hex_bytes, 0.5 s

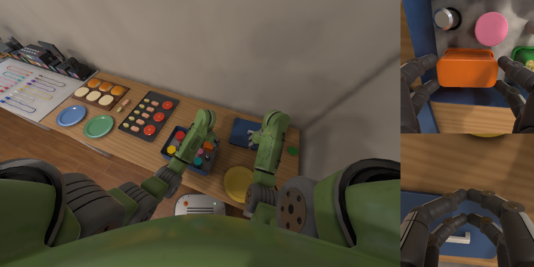R 305 694 310, 0 100 0, -99 0 15, 0, tips 18 -7 146, 18 6 146, -18 6 146, -18 -7 146. L 44 732 342, 8 100 -4, -91 9 40, 75, tips 18 46 147, 18 -45 147, -18 -46 147, -18 46 147. Base. Head 0 60. Camera 818, 0 87 49, 100 0 0

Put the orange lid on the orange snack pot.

800800800800800800FFF8008008008008008008008008008008008008008008008008008004A880187480180077480180077F801800882801800800800800800
